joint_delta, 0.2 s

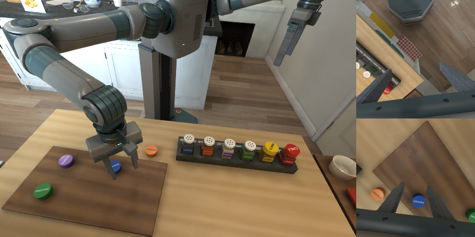R joints 63 96 -71 102 -89 82 22, 399 -666 86, 0 0 -100, -26 -96 0, 60. L joints 111 12 -89 86 -70 97 -105, 586 -17 318, 0 0 -100, 0 100 0, 128. Torso joints 618. Base. Camera 703 -800 593, -45 58 -68, 75 65 5

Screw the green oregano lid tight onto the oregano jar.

R502566443437530446194500 L500500500499500501499500 B500500500
